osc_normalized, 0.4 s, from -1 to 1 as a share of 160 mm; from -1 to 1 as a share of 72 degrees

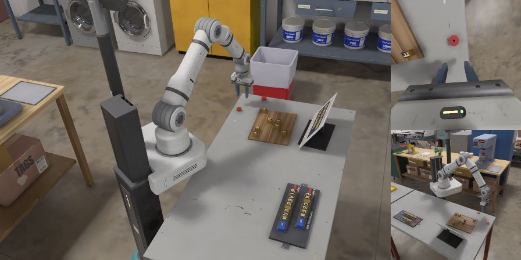R 622 170 72, 1 0 -100, -42 91 0, 41. Base. Camera -589 -1168 1244, 44 66 -61, 79 -60 -9

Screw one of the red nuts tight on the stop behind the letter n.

[-0.225, -0.101, -0.086, 0.000, 0.000, 0.000, 0.26, 0.000, 0.000, 0.000]
